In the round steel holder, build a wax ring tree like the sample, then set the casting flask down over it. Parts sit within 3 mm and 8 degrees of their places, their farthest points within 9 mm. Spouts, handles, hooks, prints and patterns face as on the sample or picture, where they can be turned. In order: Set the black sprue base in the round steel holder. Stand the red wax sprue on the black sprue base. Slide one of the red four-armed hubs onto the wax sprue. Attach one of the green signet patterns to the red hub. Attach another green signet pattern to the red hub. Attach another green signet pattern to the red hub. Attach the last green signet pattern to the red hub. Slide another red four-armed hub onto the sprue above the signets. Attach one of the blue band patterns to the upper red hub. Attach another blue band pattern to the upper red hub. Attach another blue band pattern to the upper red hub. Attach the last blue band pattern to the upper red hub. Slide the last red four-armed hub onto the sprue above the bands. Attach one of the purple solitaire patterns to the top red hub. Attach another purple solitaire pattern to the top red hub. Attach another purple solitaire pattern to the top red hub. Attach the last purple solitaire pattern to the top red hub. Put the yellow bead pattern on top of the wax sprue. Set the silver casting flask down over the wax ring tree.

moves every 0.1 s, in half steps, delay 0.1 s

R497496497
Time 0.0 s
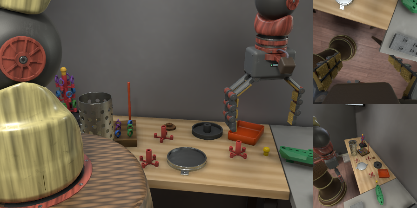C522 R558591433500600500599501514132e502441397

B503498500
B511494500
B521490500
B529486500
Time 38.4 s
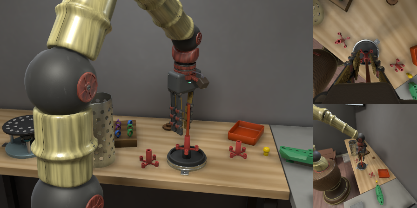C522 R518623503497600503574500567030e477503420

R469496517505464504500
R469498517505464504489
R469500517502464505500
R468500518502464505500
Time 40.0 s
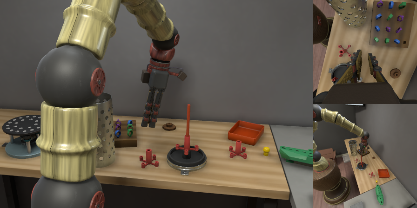C522 R492627519479598494475501597019e476510436

R467502516499466506500
R468502514498466504500
R468500514498464504500
R469500517498464505500
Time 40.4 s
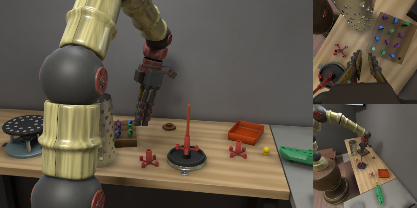C522 R485628523478597487450500586019e474513443

R469504515498464505500
R472508514496466505500
R481516509497474503500
R489524504499482502500
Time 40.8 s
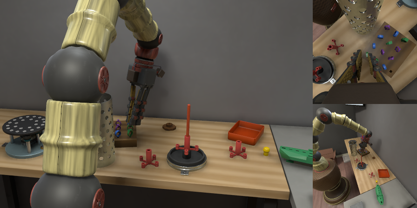C522 R479630527479595478429501570019e473518450

R496516500
R499502497500498500500
R499496497
hold
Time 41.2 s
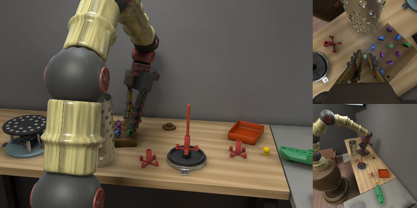C522 R478633528480595477425501566019e472519451

hold
hold
R499508497
R497520497
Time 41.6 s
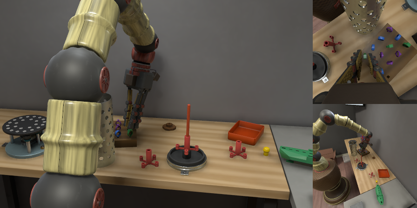C522 R478634528480595477425500566019e473519452

R497526497
R499522497
R499512497
hold
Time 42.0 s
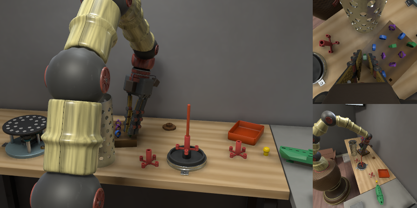C522 R478639527480595477425501566019e473521453

R499496497502500501500
R499496497502500501488
R499496497500500500500
hold
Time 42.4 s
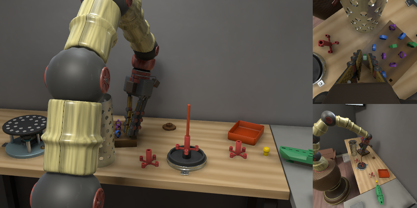C522 R478639527480595477425500566018e473521453

hold
hold
hold
hold
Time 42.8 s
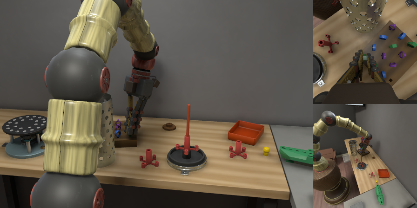C522 R478639527480595477425500566009e473521453

hold
R498484499
R499470497
R503460493500504500500
R509458484500508500500
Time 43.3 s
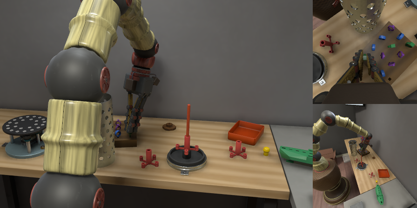C522 R478635527480595477425500566009e473519451

R523460469500518500500
R536466453500528500500
R544468441500532500500
R546470437500534500500
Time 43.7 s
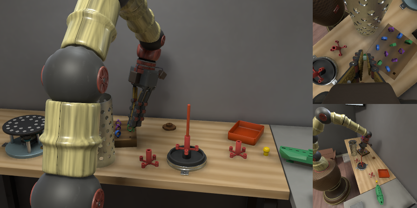C522 R484628520476595481437500578009e475513441

R546472435499534502500
R546472435500534500500
R546472437500534500500
R546474435498534499500
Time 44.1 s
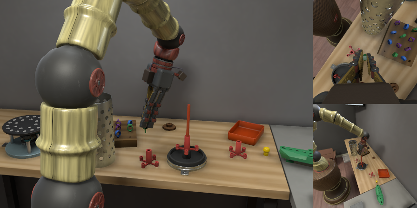C522 R494622506471595489459499591009e477506427

R548478436498534499500
R551480440498536499500
R559488447498536499500
R567500458500534500500
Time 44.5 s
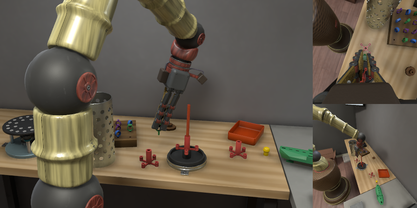C522 R505618493469595497486499599009e478503416

R572512471500532500500
R568518484498532499500
R554524498499526497500
R532524506499518497500
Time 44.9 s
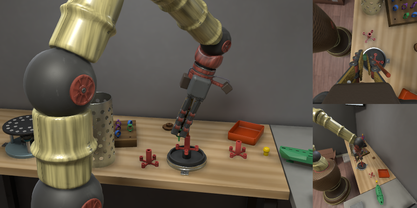C522 R521622488469595504510499599009e484504416

R511524509
R497522512501502498500
R495512506
R496500500
